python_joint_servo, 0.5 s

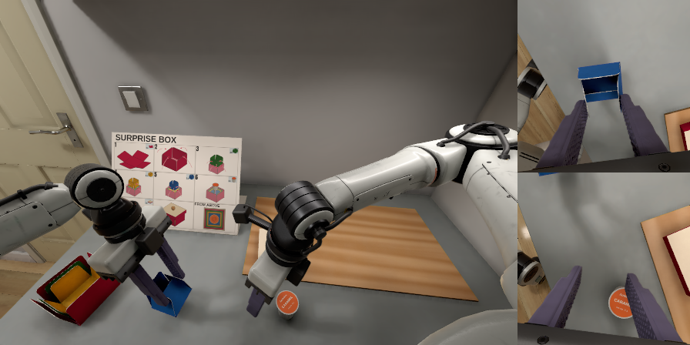R joints 90 57 -100 138 -104 75 -123, 338 -163 96, 15 14 -98, 44 -89 -6, 59. L joints 83 17 -85 83 96 -87 111, 445 0 105, -17 -17 -97, 70 -72 0, 46. Torso joints 362. Base. Camera 147 -44 550, 72 -41 -56, -50 -87 0
right.servo_j([1.578, 0.996, -1.737, 2.411, -1.819, 1.303, -2.149])
right.gripper.move(0.059)
left.servo_j([1.441, 0.289, -1.488, 1.455, 1.669, -1.515, 1.929])
left.gripper.move(0.046)
torso.move(0.362)
base.move(0.000, 0.000, 0.000)

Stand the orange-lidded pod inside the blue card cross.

right.servo_j([1.610, 1.039, -1.733, 2.362, -1.653, 1.466, -2.079])
right.gripper.move(0.066)
left.servo_j([1.497, 0.376, -1.430, 1.266, 1.716, -1.649, 1.628])
left.gripper.move(0.045)
torso.move(0.363)
